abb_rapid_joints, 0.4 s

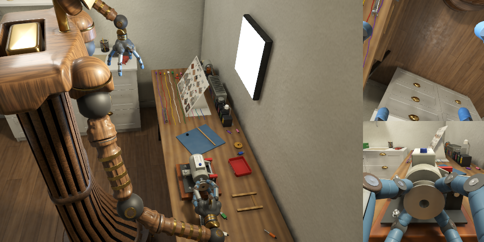R joints 87 28 -80 59 117 -98 22, 528 -327 927, 20 98 0, 69 -14 -70, 54, tips 0 -36 178, 38 0 178, 0 37 178, -35 0 178. L joints 107 124 -111 139 100 -52 83, 329 529 1216, 0 0 -100, -49 -87 0, 195, tips 0 110 179, 110 0 179, 0 -110 179, -110 0 179. Torso joints 534. Base. Camera 71 -1170 2166, 28 71 -64, 94 -34 2
T_ROB_R: MoveAbsJ [86.8,28.0,-80.0,59.1,116.5,-98.3,21.9], vmax, fine, tool0;
T_ROB_R: g_MoveTo 53.5;
T_ROB_R: Set_thumb [0.0,-36.3,178.1];
T_ROB_R: Set_index [37.6,0.0,178.4];
T_ROB_R: Set_middle [-0.1,36.8,178.0];
T_ROB_R: Set_ring [-35.4,-0.3,177.9];
T_ROB_L: MoveAbsJ [106.9,124.0,-111.4,139.1,100.3,-51.5,83.0], vmax, fine, tool0;
T_ROB_L: g_MoveTo 195.4;
T_ROB_L: Set_thumb [0.0,109.7,178.8];
T_ROB_L: Set_index [109.8,0.0,178.8];
T_ROB_L: Set_middle [0.0,-109.8,178.8];
T_ROB_L: Set_ring [-109.8,0.0,178.8];
Set_torso [534.5];
Set_base [0.0,0.0,0.0];

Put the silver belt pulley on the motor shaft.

T_ROB_R: MoveAbsJ [87.4,26.9,-80.3,60.6,115.7,-97.5,22.7], vmax, fine, tool0;
T_ROB_R: g_MoveTo 38.7;
T_ROB_R: Set_thumb [0.0,-25.8,173.6];
T_ROB_R: Set_index [21.2,0.1,171.3];
T_ROB_R: Set_middle [0.9,20.0,171.1];
T_ROB_R: Set_ring [-19.4,-1.7,171.0];
